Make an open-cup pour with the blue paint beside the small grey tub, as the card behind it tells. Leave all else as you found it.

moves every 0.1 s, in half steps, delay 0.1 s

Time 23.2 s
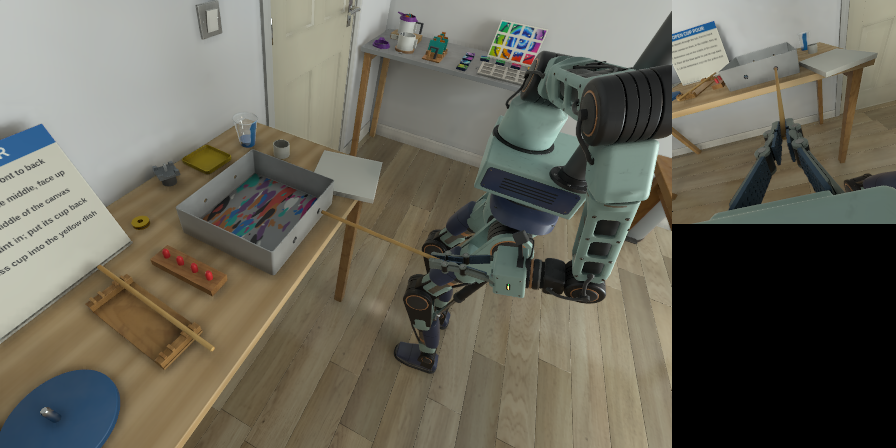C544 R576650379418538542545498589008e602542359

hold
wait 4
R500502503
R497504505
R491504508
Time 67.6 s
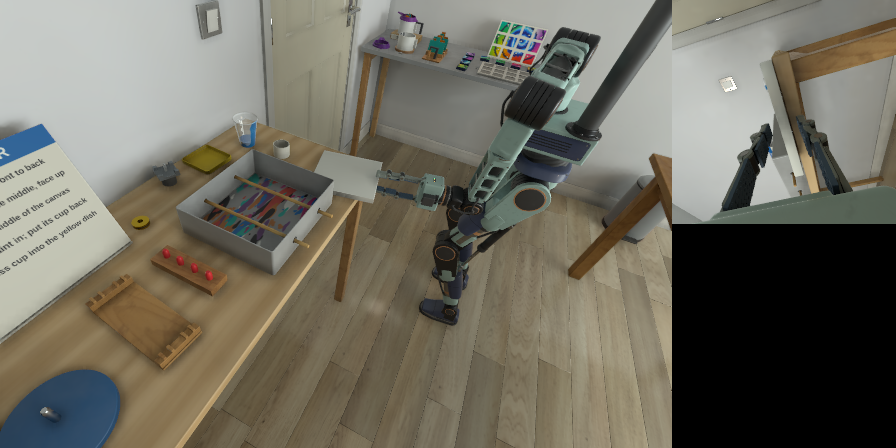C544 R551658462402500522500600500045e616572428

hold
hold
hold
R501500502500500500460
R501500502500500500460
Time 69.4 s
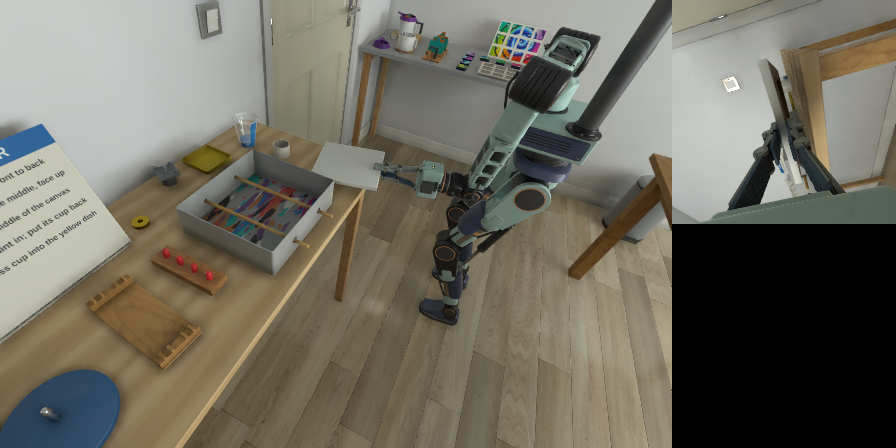C544 R549648465402502521501600500012e614562429

R502412512
R503424510
R501436507
R501446504
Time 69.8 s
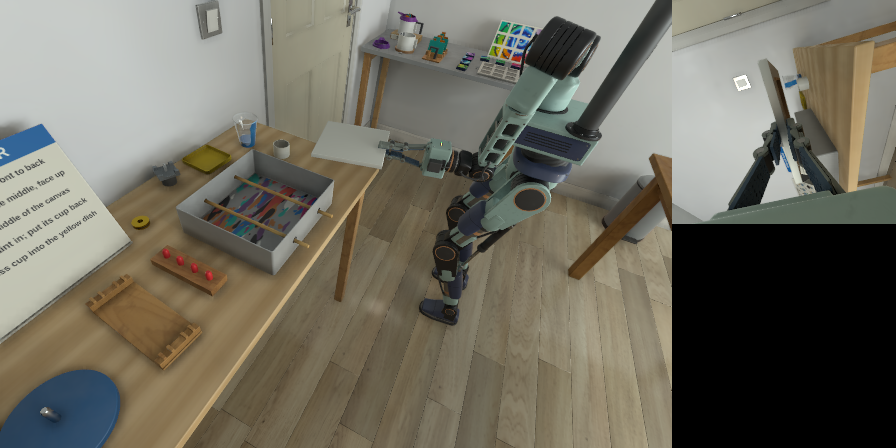C544 R550629468402501521501600500012e616542431

R500460503
R500478500
hold
hold
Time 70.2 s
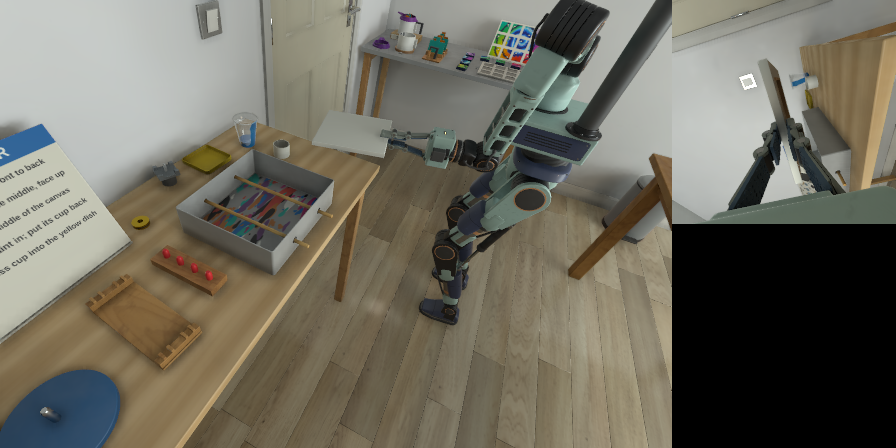C544 R550623468402501522501600500012e617536432

hold
B501502500
R500500500501500502500 B502505500
B504511500
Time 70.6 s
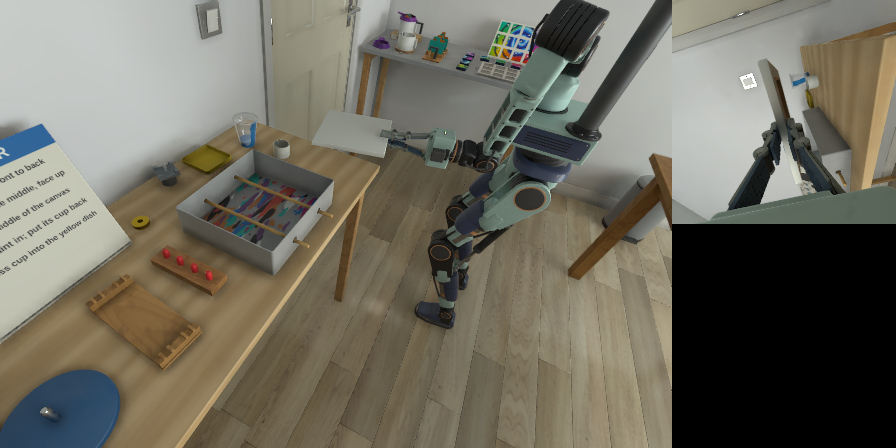C544 R549623467402500522500600500012e616537431

B507517500
B510522500
B511526500
B513530500
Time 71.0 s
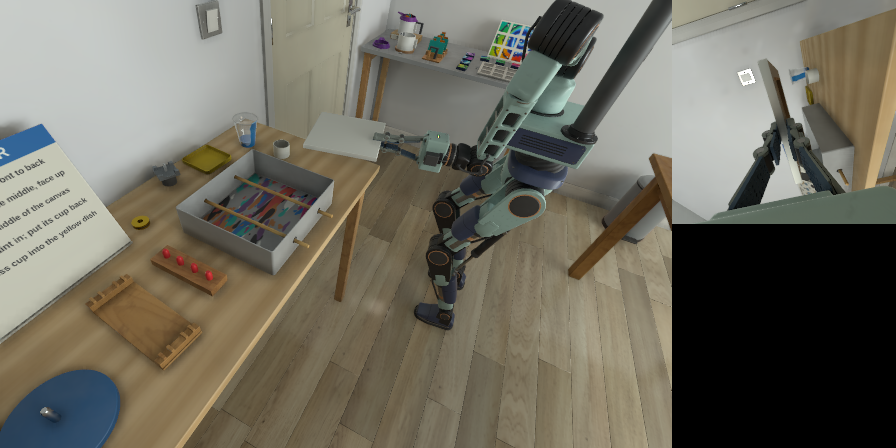C544 R542623461402500522500600500012e609537425

B514534500
B515535500
B515535500
B515535500
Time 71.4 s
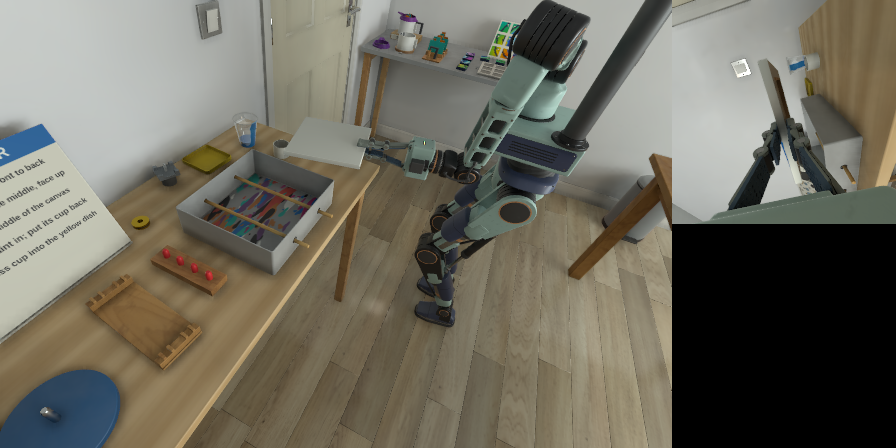C544 R531623452402500522500600500012e600537417

B515535500
B514533500
B512530500
B511526500
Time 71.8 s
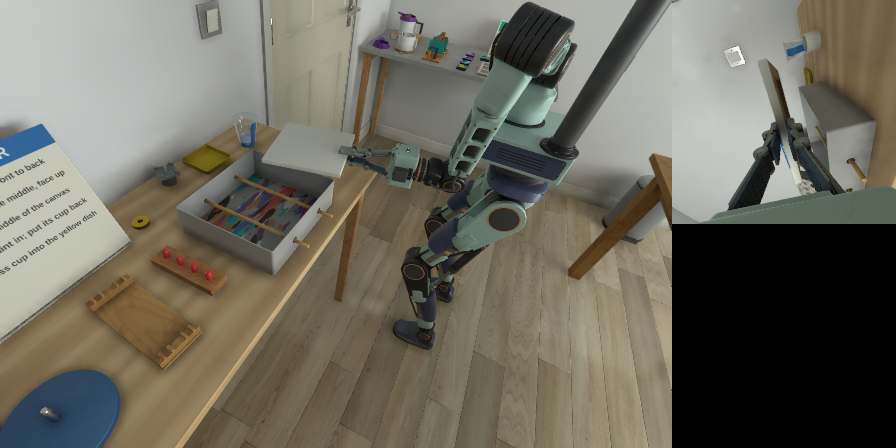C544 R517623440402500522500600500012e585537404

B509522500
B507517500
B505511500
R501498502 B503505500
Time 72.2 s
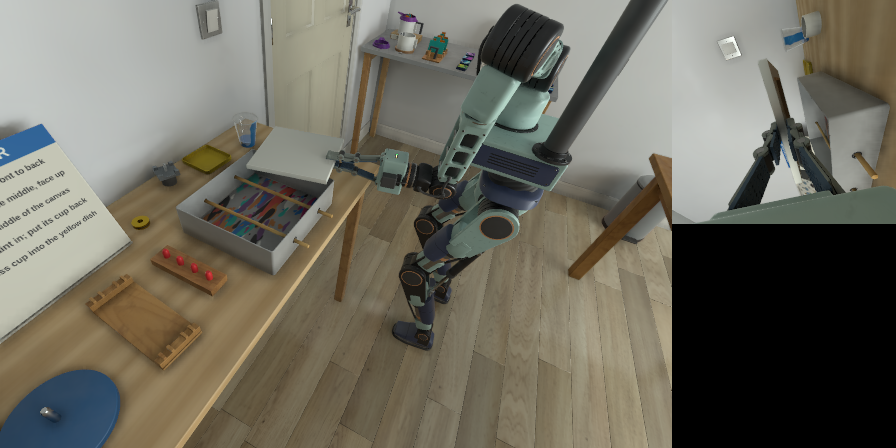C544 R511623435402500522500600500012e579537400

hold
hold
hold
hold
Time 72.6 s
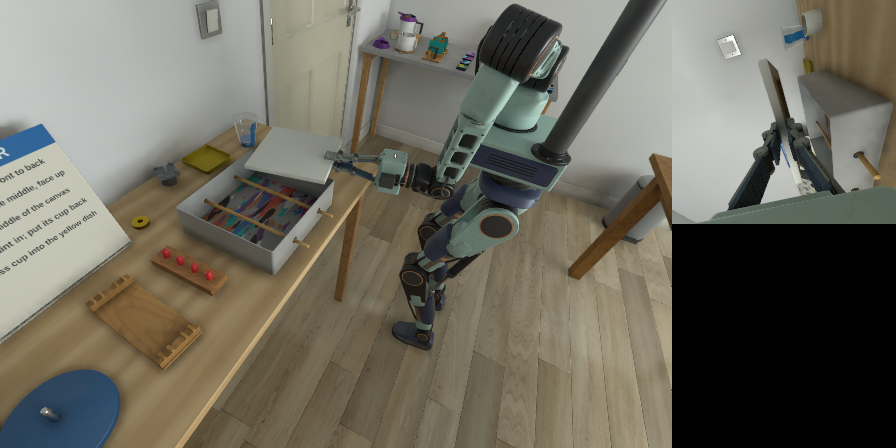C544 R511623435402500522500600500012e578537399

R484490484499504496500
R470480467497508490500
R457472452493512485500
R451470444493512482500
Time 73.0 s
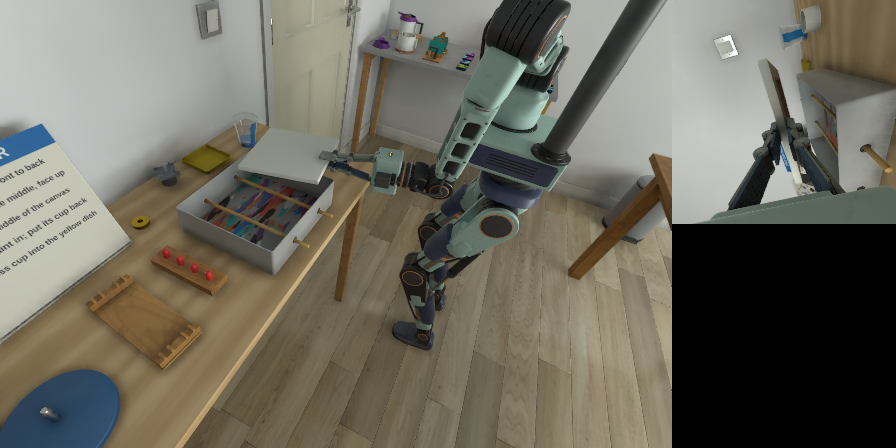C544 R505620429404508527507600497012e580526403

R446464441495512481500
R444462440492512481500
R444464440492512481500
R446466438493512482500
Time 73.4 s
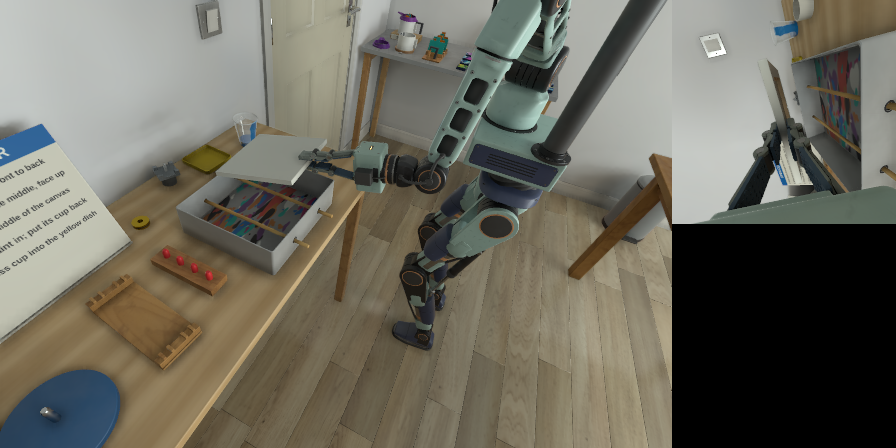C544 R493613416410524536522597490012e581513411

R454482448494510484500
R467504460495506488500
R479522478498502494500
R494530492
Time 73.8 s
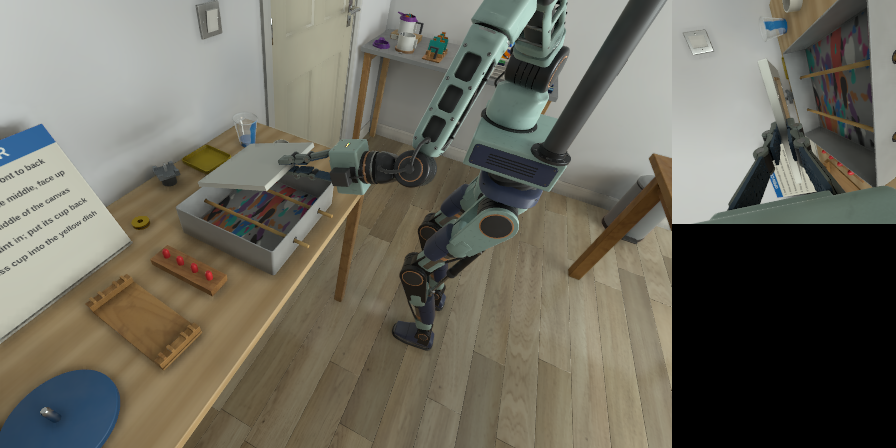C544 R486612407415534541531594485012e580513413

R500520500
R501506502501500502500
R500500500
hold
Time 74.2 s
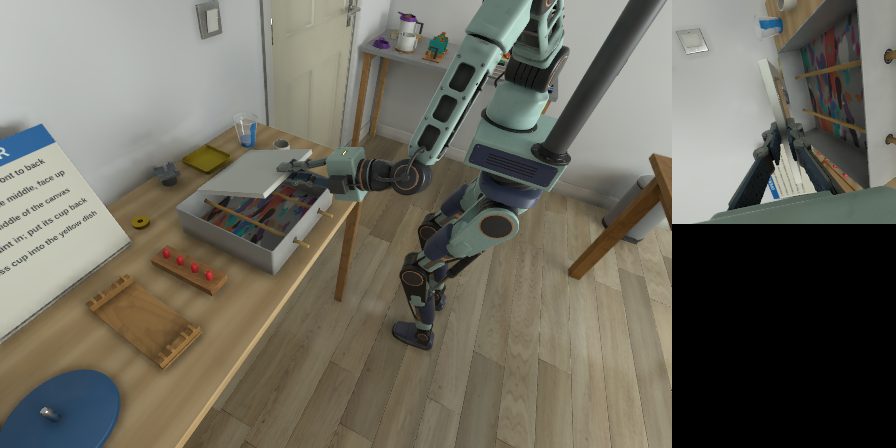C544 R485615407415534541531594485012e578516411

hold
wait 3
R504526499
R507554499
R507564499
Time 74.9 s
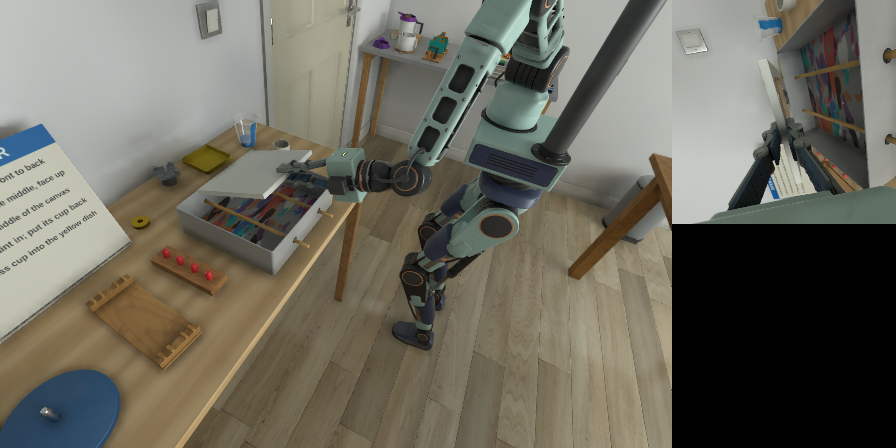C544 R486619407416534541531594485012e577520409

R506556501
R504542502
R500526500
R500512500
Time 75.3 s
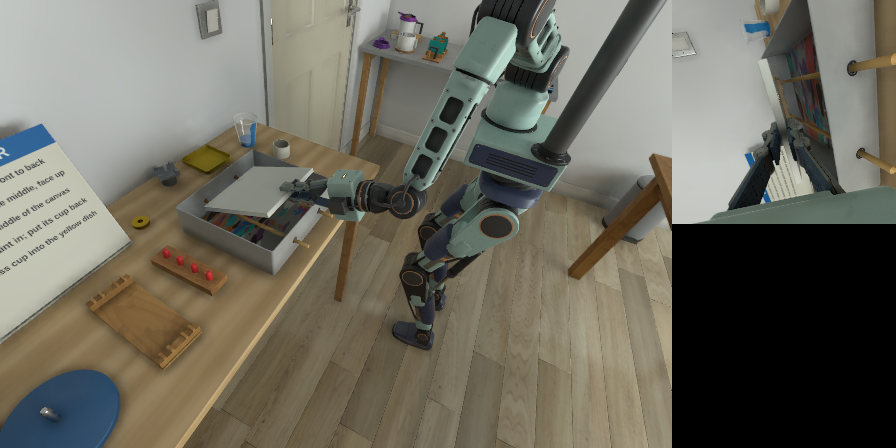C544 R487630407415534541530594485012e575528406

hold
hold
hold
R494484502499500498540
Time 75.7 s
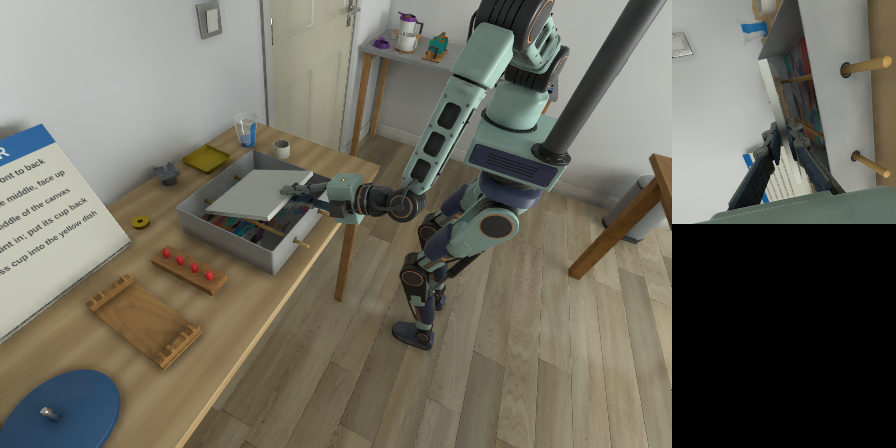C544 R487631407415534541531594485012e575528406

R490468506499500496540
R488466507498500494540
R488476507496500495540
R482482507498500494540
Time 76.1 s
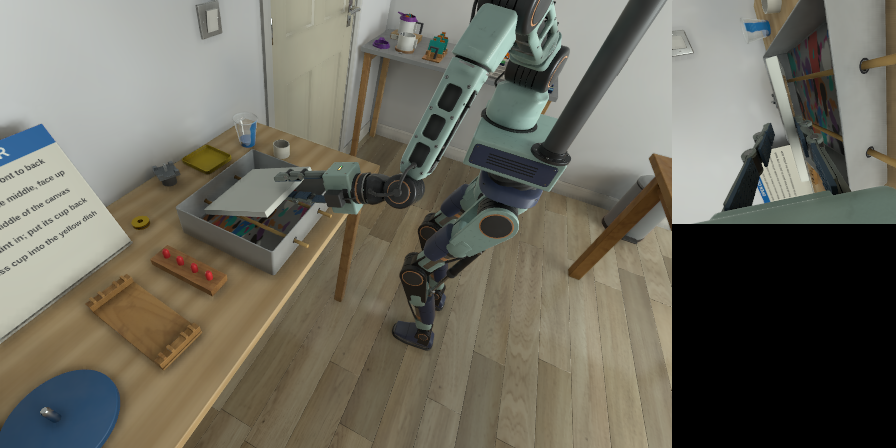C544 R485625408417537540534593484045e575523409

R478486511496502493540
R475490513494500490540
R475496513493500485540
R481504511492500484531
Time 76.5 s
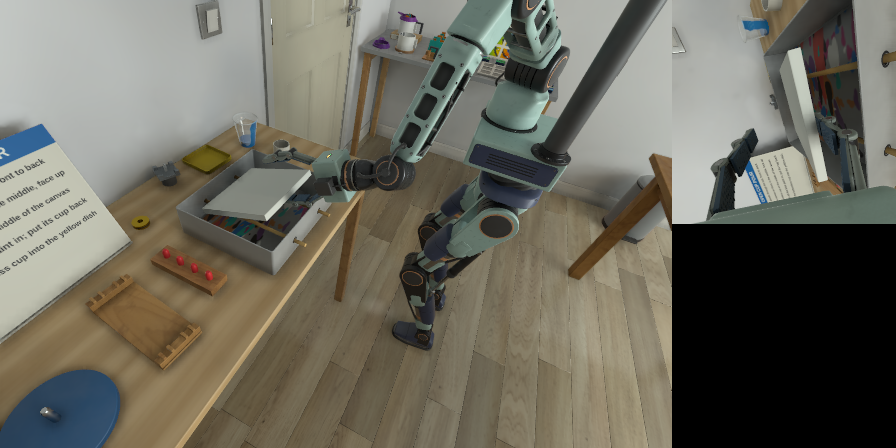C544 R480623410420545539540590480102e573518414

R487514506490500482500
R494522502491500479500
R497524503489500475500
R495526504487500472500
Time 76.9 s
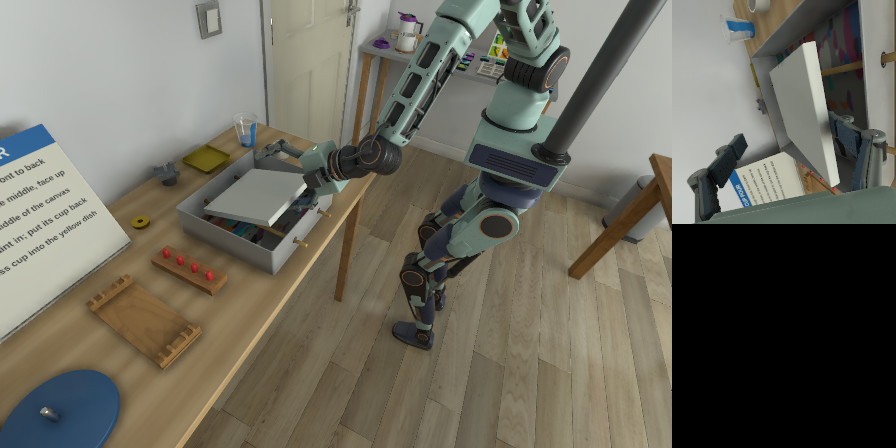C544 R477626411427559536553581474126e570516421

R493530504484500469500
R493534504483500467500
R493534504483498467500
R494532505483498467500
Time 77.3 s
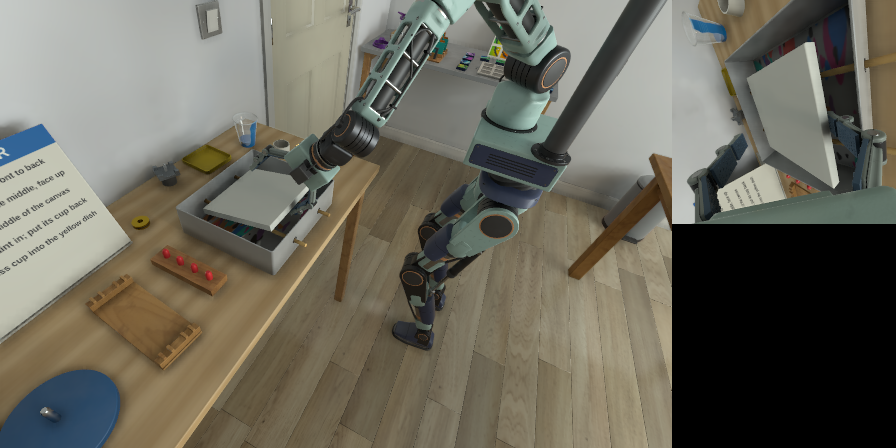C544 R476633412444578528570563466126e564515431

R494532505483500467500
R493534504484500469500
R494534502486498470500
R495532504487498475500
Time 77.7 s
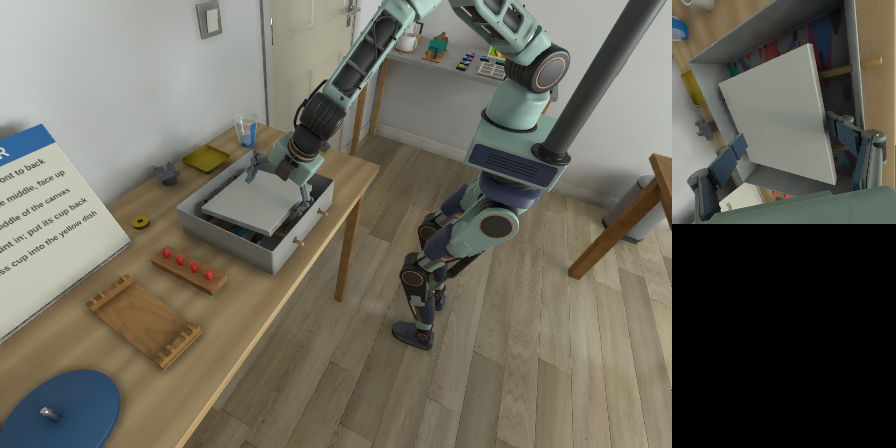C544 R475640412464591518582540460126e555521443

R495528504488500479500
R497524503492500484500
R498520501495500491500
R500512500
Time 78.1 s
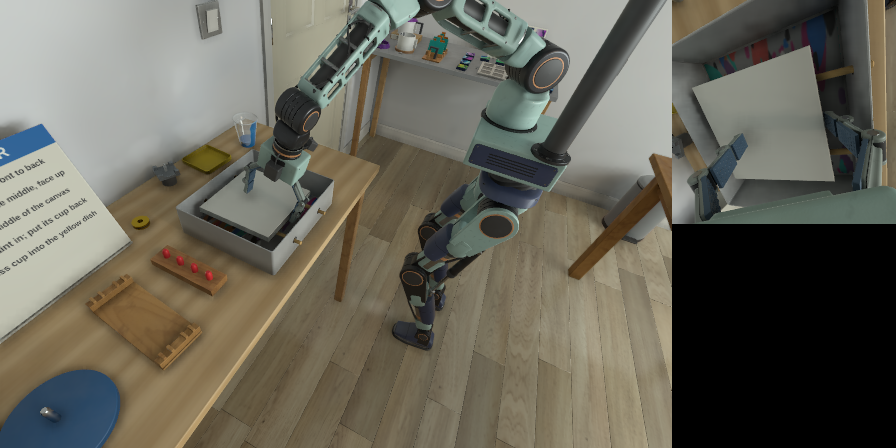C544 R474646413478597511587525457125e548530451

hold
R500500500500500500500
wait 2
R504488499
R506472498
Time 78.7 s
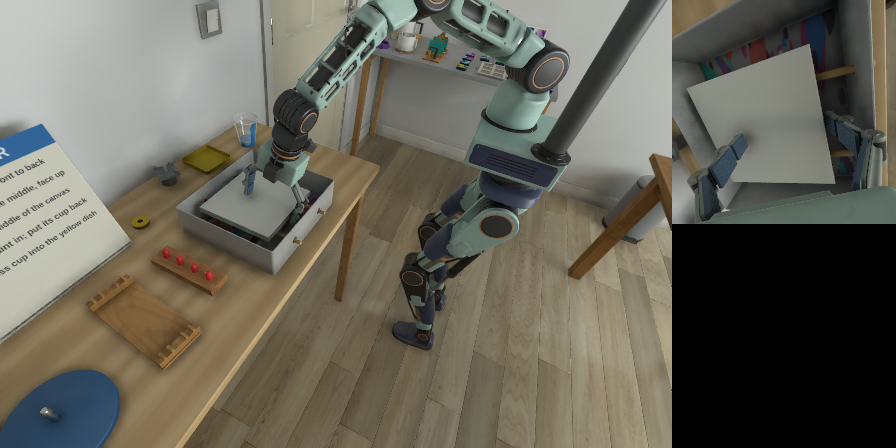C544 R474647413478597510587524457125e548531451

R507460496
R507456496
R509444495
R510434497
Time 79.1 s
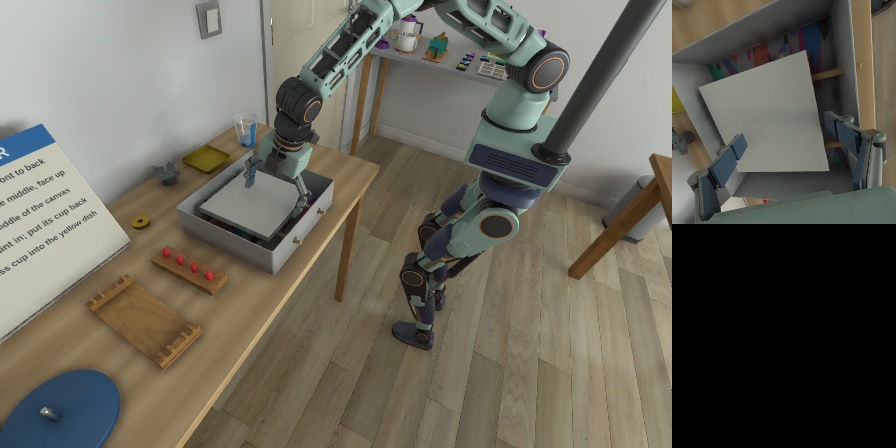C544 R476638412478597510587524457126e551524453

R507432496
R507438496
R506450498
R506462498
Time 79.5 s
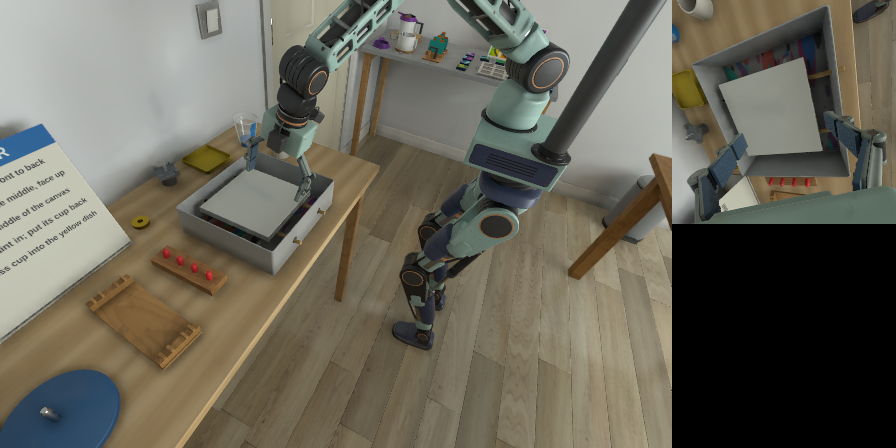C544 R477624411478597510587524457125e555516454

R503478497
hold
hold
hold
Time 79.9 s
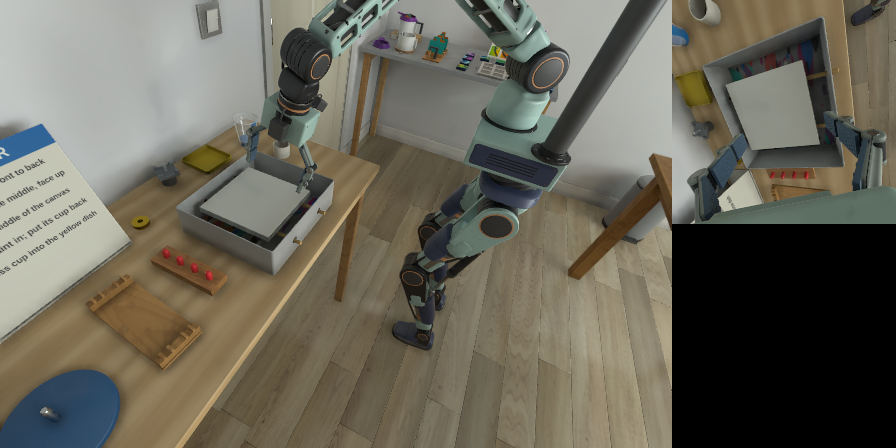C544 R478620411478597510587524457126e556515454

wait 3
R500500516506492501460
R501502533511484501460
R504502546516476500460e504490520
R505502553518472500500
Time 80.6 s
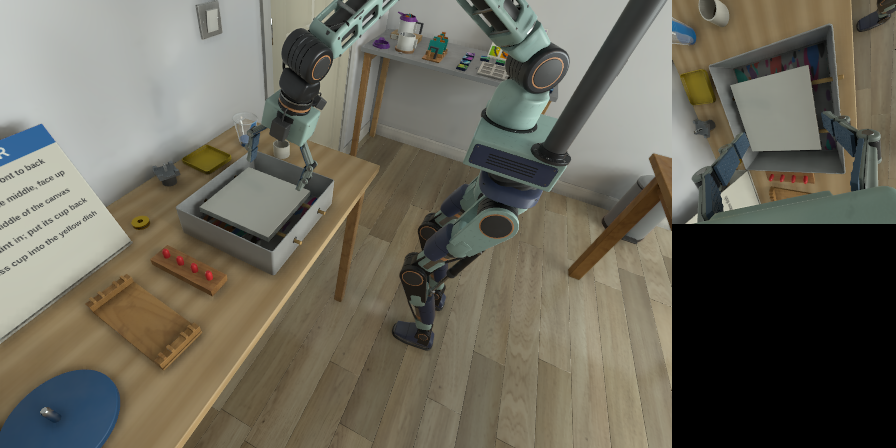C544 R478620414477597513589526464115e556514455

R505502559518470500500
R505502559518472500500
R506502560521470501500
R506502560521470501500
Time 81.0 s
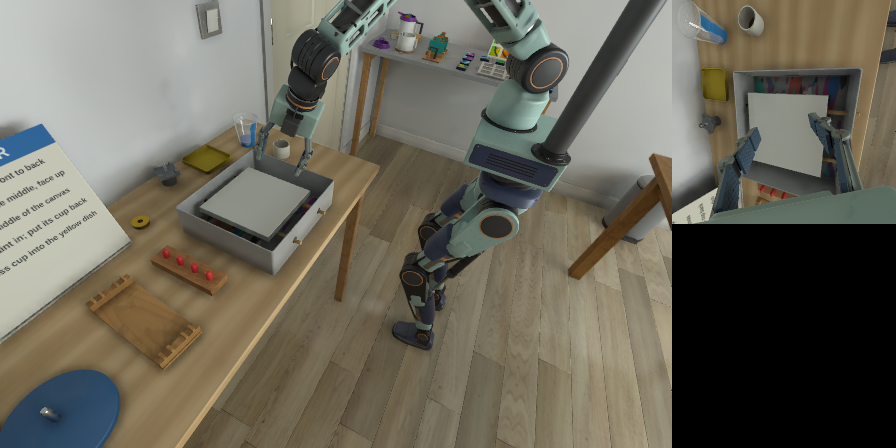C544 R479621426473594520595530487084e558511460

R505500559521470501500
R505502559521470501500
R505502559521470501500
R505502559520470499500
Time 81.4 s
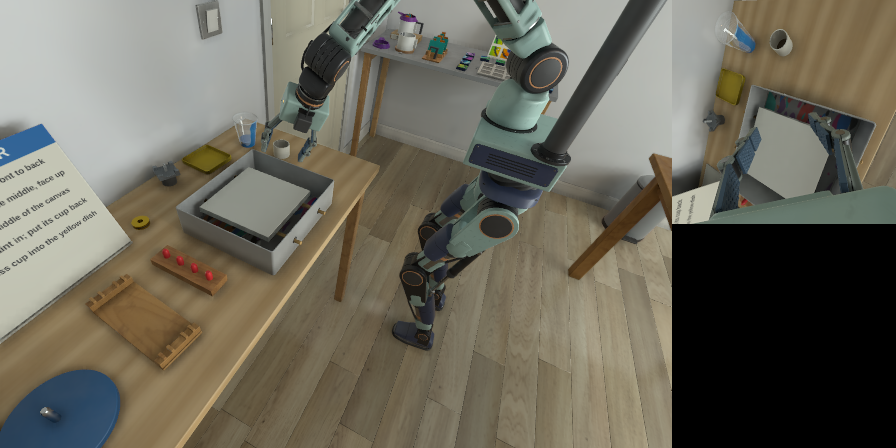C544 R480621441466590528594530518084e562505463

R505502559518470500500
R505502559520470502500
R505502559521470501500
R505502556521470501500
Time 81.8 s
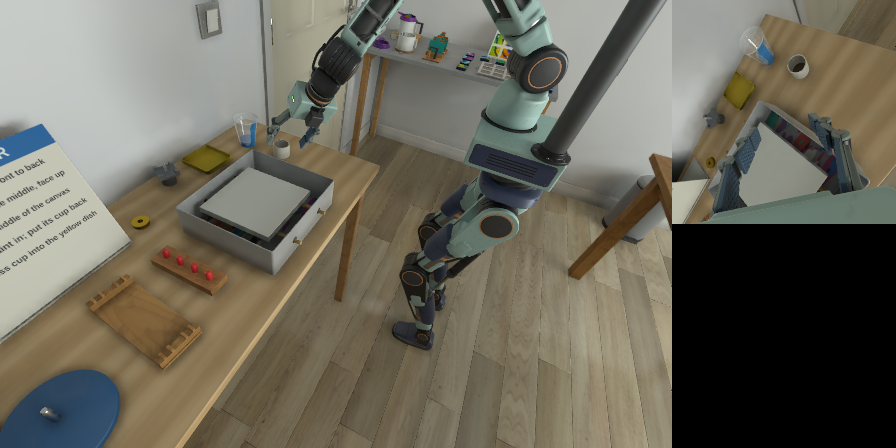C544 R481621454458585532586526543084e565501466

R506502557520470502500
R507502559518470500500
R505502559520470499500e511490519
R505502559521470501500
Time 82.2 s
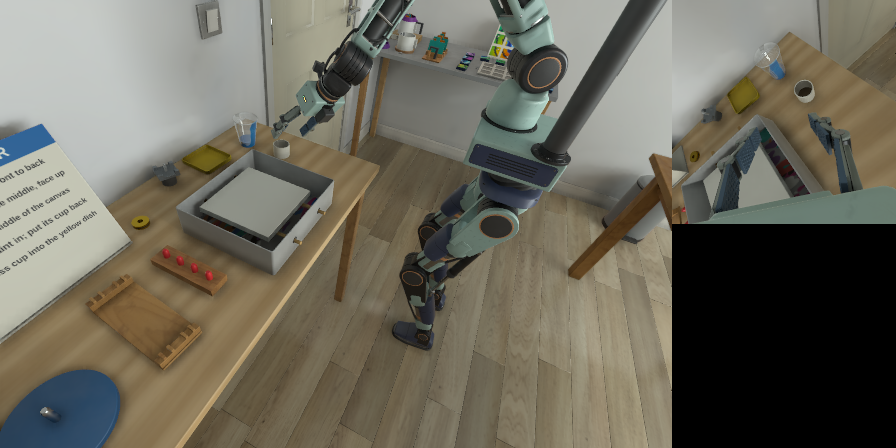C544 R482622465451580534575520563084e568499468

R503502560521470501500
R505502559520470502500
R505506559520470502500
R502514556518472500500
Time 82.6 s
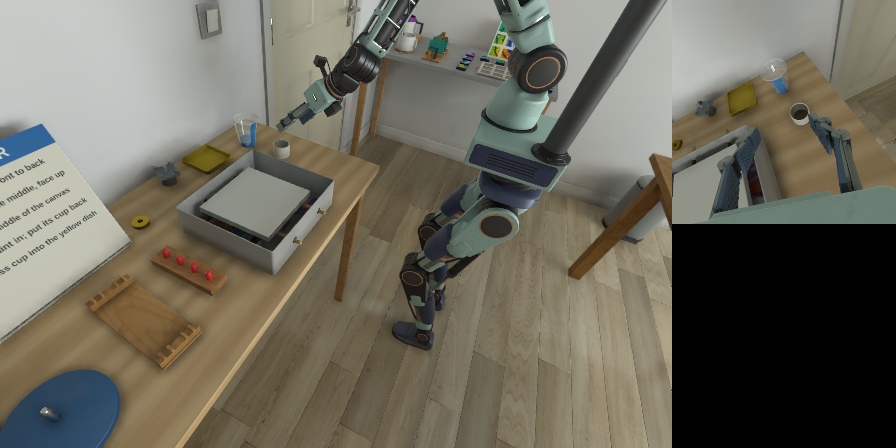C544 R483623479441574533556508583084e570497474

R495536544513480500500
R487560529508488501500
R486562514
R488546505
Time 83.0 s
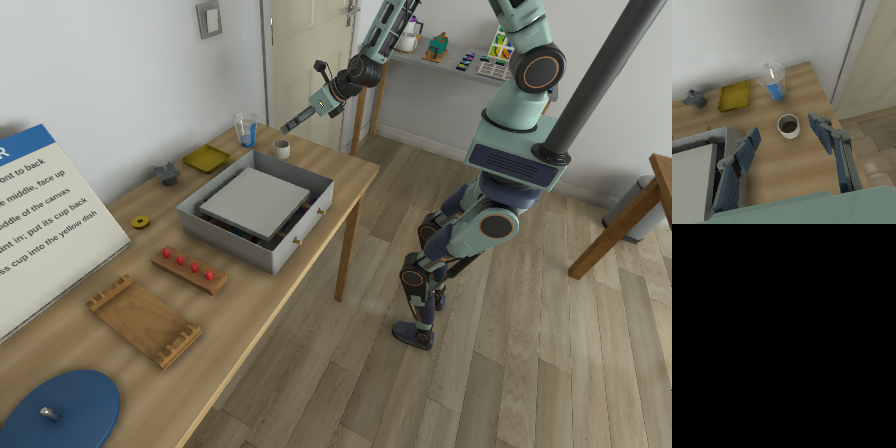C544 R482630487437571531545500589084e566502479

R494522502
R498508501
hold
hold
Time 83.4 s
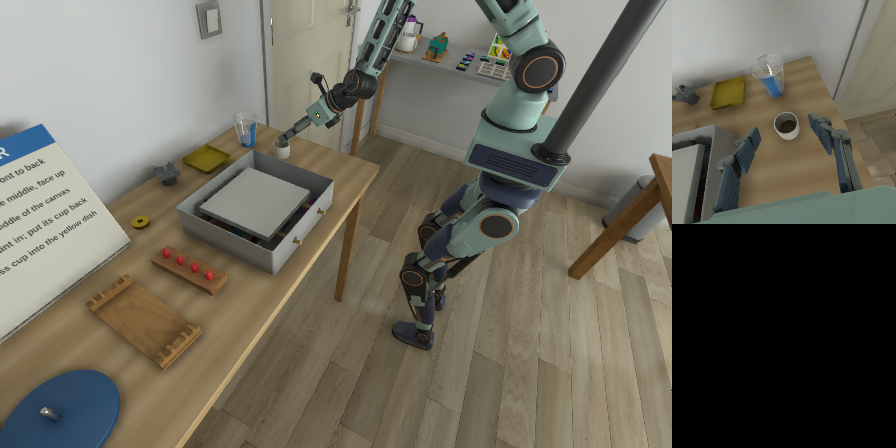C544 R481636488437571531544500590084e561507480

hold
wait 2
R490518503
R479536509
R473550515
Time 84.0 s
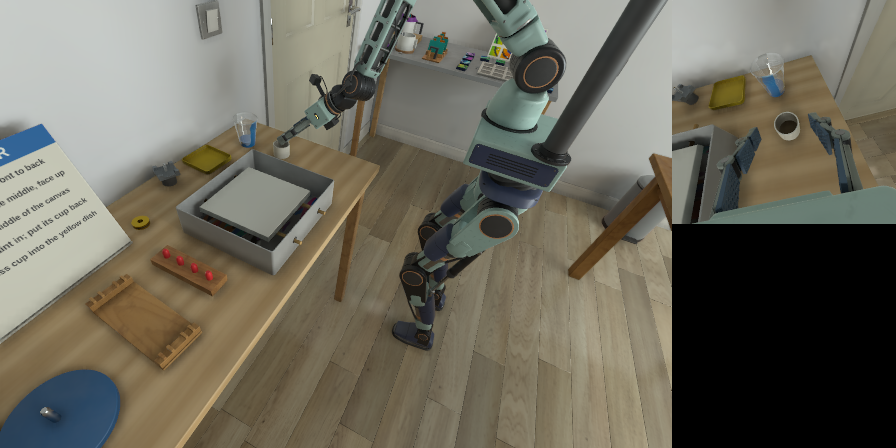C544 R478640489437571531544500590084e559511481

R472552513
R476548509
R482542510
R488534507
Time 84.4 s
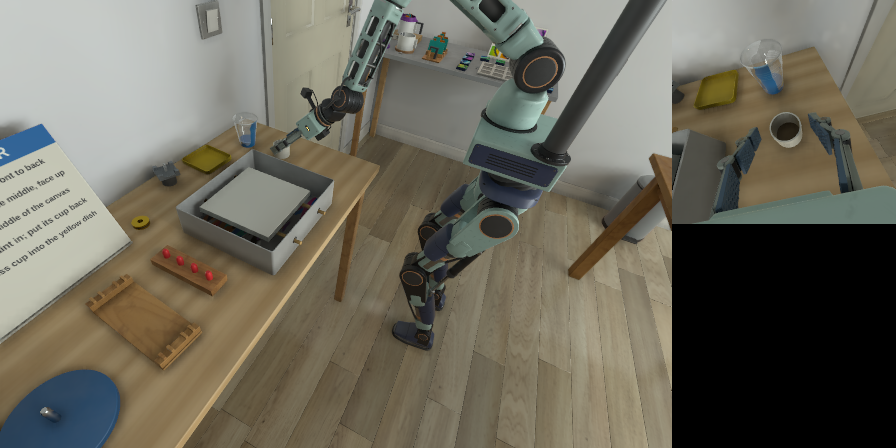C544 R473651491437571531545500590084e553521483

R491528505
R496518501
hold
hold
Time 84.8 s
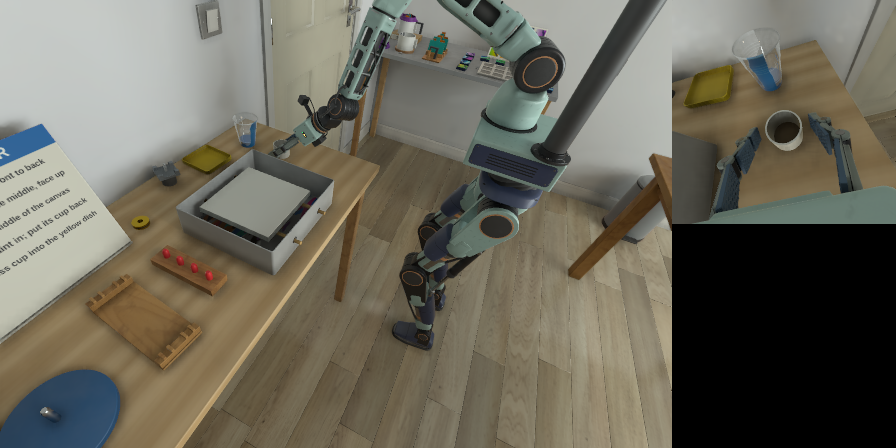C544 R472655492437571531545500590084e551524484

hold
R500500500500500500467
hold
hold
hold
